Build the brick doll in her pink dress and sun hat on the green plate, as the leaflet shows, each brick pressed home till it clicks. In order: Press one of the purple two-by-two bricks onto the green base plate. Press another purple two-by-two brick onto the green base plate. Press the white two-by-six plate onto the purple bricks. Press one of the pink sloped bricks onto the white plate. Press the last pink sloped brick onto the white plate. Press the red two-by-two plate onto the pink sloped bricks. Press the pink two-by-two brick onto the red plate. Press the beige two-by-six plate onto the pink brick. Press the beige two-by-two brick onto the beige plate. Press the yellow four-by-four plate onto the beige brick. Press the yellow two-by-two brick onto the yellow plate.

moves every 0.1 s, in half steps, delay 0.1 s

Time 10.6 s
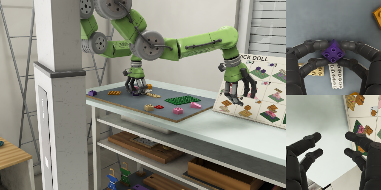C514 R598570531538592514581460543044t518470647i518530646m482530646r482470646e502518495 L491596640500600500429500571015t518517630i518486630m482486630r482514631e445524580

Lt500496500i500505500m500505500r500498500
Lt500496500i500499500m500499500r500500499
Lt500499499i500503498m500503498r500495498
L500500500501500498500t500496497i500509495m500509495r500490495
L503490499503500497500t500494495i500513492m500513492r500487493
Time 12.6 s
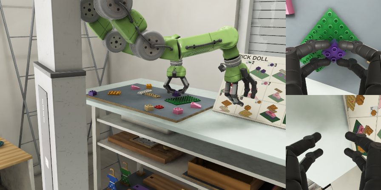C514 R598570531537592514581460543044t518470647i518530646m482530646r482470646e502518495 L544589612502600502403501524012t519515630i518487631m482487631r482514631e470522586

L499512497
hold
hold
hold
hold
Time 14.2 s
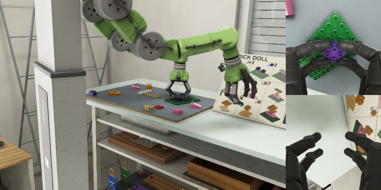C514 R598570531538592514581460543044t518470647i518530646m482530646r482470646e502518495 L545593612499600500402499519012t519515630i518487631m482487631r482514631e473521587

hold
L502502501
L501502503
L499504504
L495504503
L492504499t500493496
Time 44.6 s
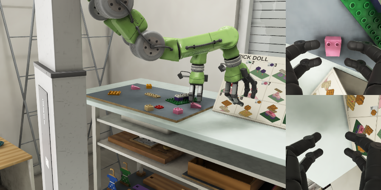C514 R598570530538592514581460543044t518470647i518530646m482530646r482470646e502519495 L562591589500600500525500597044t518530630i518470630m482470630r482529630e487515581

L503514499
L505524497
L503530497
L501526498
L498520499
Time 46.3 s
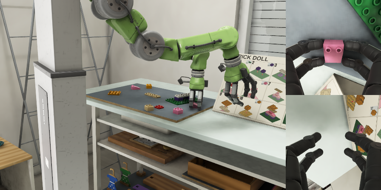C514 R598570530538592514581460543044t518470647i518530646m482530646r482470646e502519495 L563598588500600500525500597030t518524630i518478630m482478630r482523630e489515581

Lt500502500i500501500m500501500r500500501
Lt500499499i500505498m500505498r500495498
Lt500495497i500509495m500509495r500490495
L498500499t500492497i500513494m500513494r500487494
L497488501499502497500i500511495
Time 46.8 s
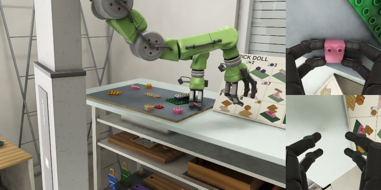C514 R598570530538592514581460543044t518470647i518530646m482530646r482470646e502519495 L563598588500600500525500597027t518523629i518480630m482480630r482522630e489515581

L497474503500506494500m500511495
L493454508503518486500
L488440511506532477500
L482446517510550470500
L477464524517562470500
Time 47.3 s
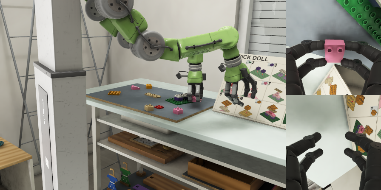C514 R598570530537592514581460543044t518470647i518530646m482530646r482470646e502519495 L562587590513599501541493591027t518523630i518480629m482480630r482522630e475520581

L478484527520568477500
L480496527522570486500
L484502528523570495500
L482504528523570501500
Re502500501 L481502525523570506500e491490503
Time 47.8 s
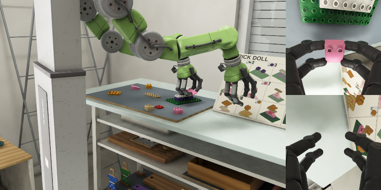C514 R598570531538592514581460543044t518470647i518530646m482530646r482470646e502519495 L558583597529596505583473548027t518523630i518480629m482480630r482522630e464522581

L481502525523568506500e491490503
Re502500501 L480502527524568504500e491492503
L482502528524570504500
L483500526523570506500
L481502525521570507500
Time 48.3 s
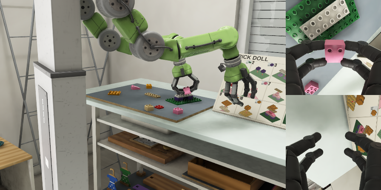C514 R598570530538592514581460543044t518470647i518530646m482530646r482470646e502519495 L553583605528596507594474478027t518523630i518480629m482480630r482522630e461521581

L482502528519570513500
L482502528516570520500
L487500527509568528500
L488504523502562532500
L492510518498550531500
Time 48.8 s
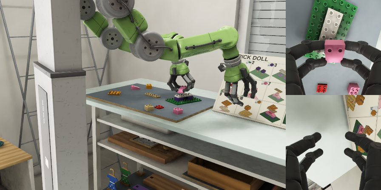C514 R598570530538592514581460543044t518470647i518530646m482530646r482470646e502519495 L549584611515599504570492429027t518523630i518480629m482480630r482522630e468517585

L494518513496534526500
L496518507497518516500
L497516503498508506500
L498510499499502502500
hold
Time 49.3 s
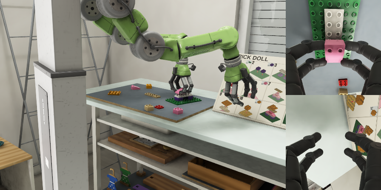C514 R598570531538592514581460543044t518470647i518530646m482530646r482470646e502519495 L548587613500600500553500415027t518523630i518480629m482480630r482522630e475514588

hold
L498502499
hold
L497504501496498499500
L497508503492498499500t500493496i500510496
L497510503
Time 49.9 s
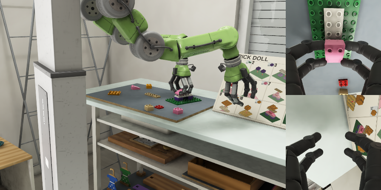C514 R598570530538592514581460543044t518470647i518530646m482530646r482470646e502519495 L547588613500600497554498416026t518523630i518480629m482480630r482522630e476514589

L499508502
L500506500
L500504500
L497504501
L496504501
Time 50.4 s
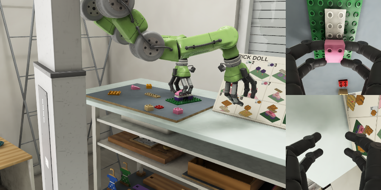C514 R598570530538592514581460543044t518470647i518530646m482530646r482470646e502519495 L548589614500600496554497416026t518523629i518480629m482480630r482522630e476514590

L494504498
L495504496
L497504495
L501504496
L502504501
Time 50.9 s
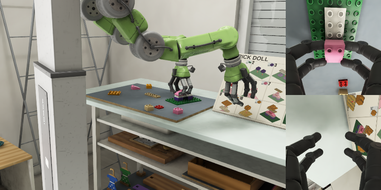C514 R598570531538592514581460543044t518470647i518530646m482530646r482470646e502519495 L547589613500600496554497416026t518522629i518480629m482480630r482522629e476514589

hold
L499506502
L497508501
L497512501
L497516501
L497522501
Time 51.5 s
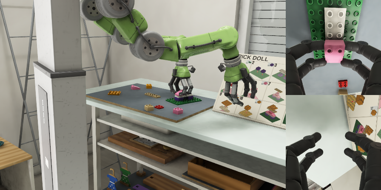C514 R598570530538592514581460543044t518470647i518530646m482530646r482470646e502519495 L548589613500600496554497416026t518522629i518480629m482480629r482522629e476514589

L497526501
L497526501
L496526501t500494499i500511496
L496526501
hold
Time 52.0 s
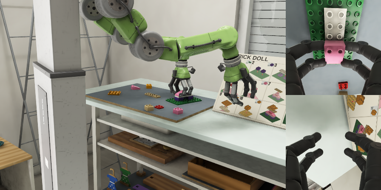C514 R598570530538592514581460543044t518470647i518530646m482530646r482470646e502519495 L548591614501600496554497416027t518523629i518480629m482480628r482522628e477515590

hold
L498512499t500497499i500506498m500506498r500494498
L498502499500500500500t500500499i500501500m500501500r500499500
L498500499501500498500t500501500i500499500m500499500r500501500
Lt500502500i500499500m500499500
Lt500502500i500498500m500498500r500502501
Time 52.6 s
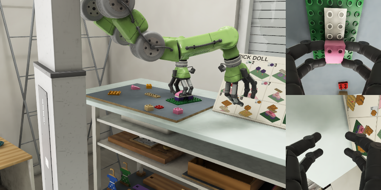C514 R598570531537592514581460543044t518470647i518530646m482530646r482470646e502519495 L548590614501600496554496416030t518524629i518479629m482479629r482524628e476515589

L498500499t500503500i500497500m500497500r500503500
L498490499t500505501i500492501m500492501r500507502
L498474499
L497458503501496496500m500495501r500503501
L493452508503490492500t500501501r500501501
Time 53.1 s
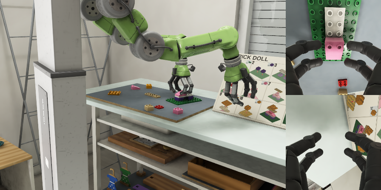C514 R598570531538592514581460543044t518470647i518530646m482530646r482470646e502519495 L548585614502600497555496417042t518530630i518471630m482471630r482530630e474514589

L483466520508476484500m500499501
L472482533511462474500
L462496544509446467500
L457500553507434466500
L453504558503430467500
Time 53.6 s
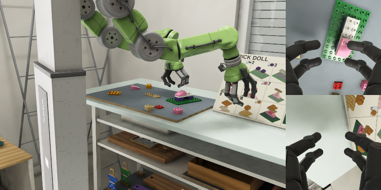C514 R598570530538592514581460543044t518470647i518530646m482530646r482470646e502519495 L540580625526596511584484448044t518530631i518471630m482470631r482530631e457520584

L453504558500430468500
L453504558496430475500
L451504557491430482500
L454502556486430485500
L452504556485430489500
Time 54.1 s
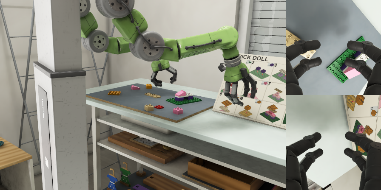C514 R598570531538592514581460543044t518470647i518530646m482530646r482470646e502519495 L529580639533592522594466502044t518530631i518471630m482470631r482530631e446523579

L450504555485432489500
L450502555485432489500
L448502554485430487500
L451500553485430487500
L449502552486432485500
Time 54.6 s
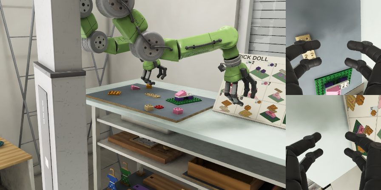C514 R598570531538592514581460543044t518470647i518530646m482530646r482470646e502519495 L516580653528592528569461560044t518530631i518471630m482470631r482530631e445523580

L449502552486432485500
L447502552485432487500
L447502552482432492500
L447502552473430497500
L447502552468430502500
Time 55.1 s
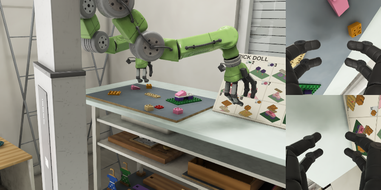C514 R598570531538592514581460543044t518470647i518530646m482530646r482470646e502519495 L502580667519594527516470594044t518530631i518470630m482470631r482530631e448523585

L447514550466432508500
L450528549465436511500
L459542539466446512500
L469548530473460512500
L482542515482478509500
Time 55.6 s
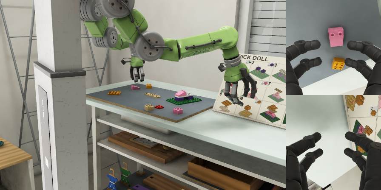C514 R598570531538592514581460543044t518470647i518530646m482530646r482470646e502519495 L490589678502600502465499594044t518530631i518470630m482470631r482530631e456519606

L492526506492490504500
L498512499
L499504497
hold
hold
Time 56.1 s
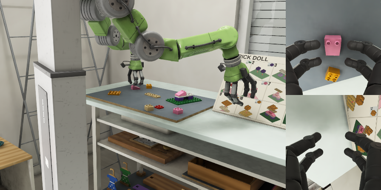C514 R598570531538592514581460543044t518470647i518530646m482530646r482470646e502519495 L489592678501600500463500593044t518530631i518470630m482470631r482530631e457518609

L499512497
L499524496501500503500
L499528496
L501526498
L500518500
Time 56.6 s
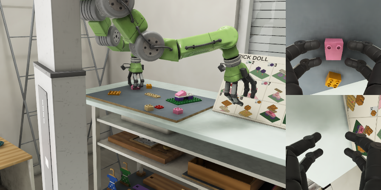C514 R598570531538592514581460543044t518470647i518530646m482530646r482470646e502519495 L489596678499600500463500593044t518530631i518470630m482470631r482530631e458518609

L498512499
hold
hold
hold
L501502498
Lt500496500i500502501m500503500r500497500
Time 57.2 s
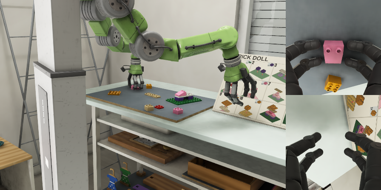C514 R598570531538592514581460543044t518470647i518530646m482530646r482470646e502519495 L489598678500600500463500593044t518530631i518470630m482470631r482530631e458519609

Lt500494500i500504501m500505500r500495500
Li500505500r500495500
Lt500497500i500505500m500505500r500495500
Lt500498500i500505500m500505500r500495500
Li500505500m500505500r500495500
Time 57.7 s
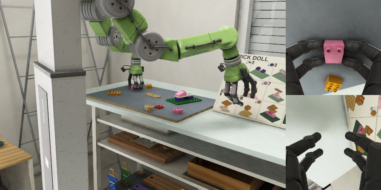C514 R598570531538592514581460543044t518470647i518530646m482530646r482470646e502519495 L489598678500600500463499593032t518524631i518476631m482477630r482524630e458519609

Lt500498500i500505500m500505500r500495500
Lt500499500i500501500m500499500r500501500
Lt500499499i500505498m500505498r500495498
Lt500495497i500510495m500510495r500490495
L500500500t500493496i500513493m500514493r500485493
L501488496503500499500i500512494m500513494
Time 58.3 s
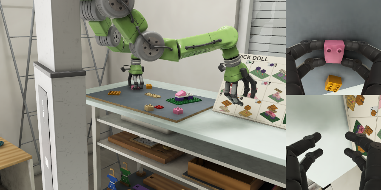C514 R598570531538592514581460543044t518470647i518530646m482530646r482470646e502519495 L489598678500600500463499593027t518523630i518480630m482479630r482522630e458519609

L507472492508500496500i500511495m500512495r500487494
L523450476518498489500
L539434458530496480500
L559434438534496474500
L576444424534496469500
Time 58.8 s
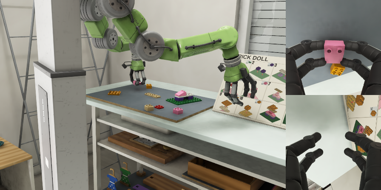C514 R598570531538592514581460543044t518470647i518530646m482530646r482470646e502519495 L496586673509598516461489591026t518522630i518480630m482479630r482521630e452523592

L589466418522496472500
L593488417508494475500
L594500420496496480500
L594504420491496484500
L596502421487496487500
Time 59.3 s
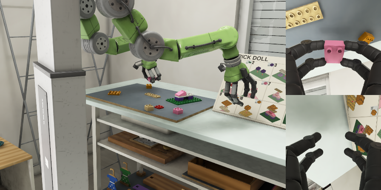C514 R598570531538592514581460543044t518470647i518530646m482530646r482470646e502519495 L522580650528592527453488588026t518522630i518480630m482479630r482521630e447525581

L595504418487496489500
L595504418482496496500
L595502418479496506500
L596500422474496521500
L591502429473496531500
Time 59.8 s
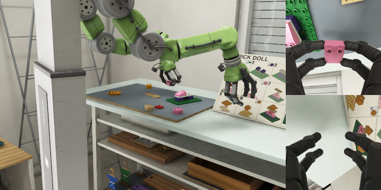C514 R598570530538592514581460543044t518470647i518530646m482530646r482470646e502519495 L546580630524596514449500586026t518522630i518480630m482479630r482521630e462523587

L576504443475496536500
L554510457482496536500
L530520474488498523500
L510530489494498511500
L497532497
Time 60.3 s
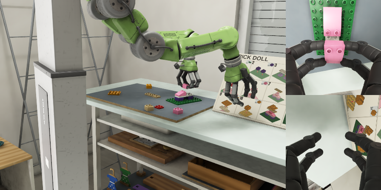C514 R598570531538592514581460543044t518470647i518530646m482530646r482470646e502519495 L558584620500600500447500585026t518522630i518480630m482479630r482521630e486513593

L497522501
L497514501
hold
hold
hold
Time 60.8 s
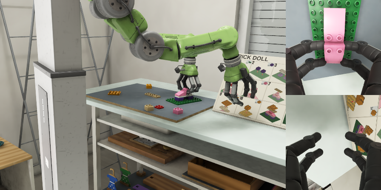C514 R598570531538592514581460543044t518470647i518530646m482530646r482470646e502519495 L558587620500600500446500584026t518522630i518480630m482479630r482521630e487513593

L500502500503498499500
L500502500504496499500
L498506499504498499500
L497508497
L495508496
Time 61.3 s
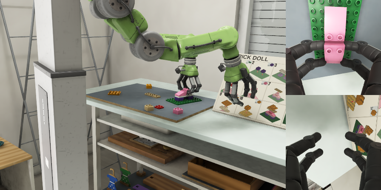C514 R598570530538592514581460543044t518470647i518530646m482530646r482470646e502519495 L558588620500600503445498584026t518522630i518480630m482479630r482521630e486513592

L494506498
L496506499
L498506499
hold
hold
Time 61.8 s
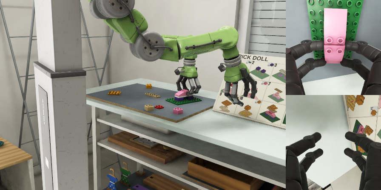C514 R598570530538592514581460543044t518470647i518530646m482530646r482470646e502519495 L558589619500600503445498584026t518522630i518480630m482479630r482521630e486514592

hold
L501504498
hold
L497504501
L495504503
L495504503
hold
